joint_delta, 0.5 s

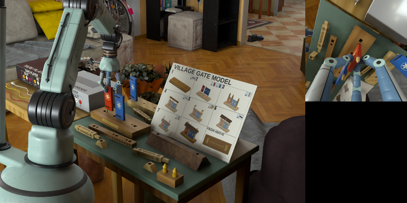R joints -20 24 92 1 57 31, 459 190 147, -7 5 -100, 98 -21 -8, 8, tips 0 -16 147, 8 7 144, -8 7 144. Torso joints 210. Base. Camera -877 -978 812, 76 53 -38, 57 -82 -1

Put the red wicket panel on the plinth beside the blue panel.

R501502500501500498492t500508496i497495497m504495498 B500500500
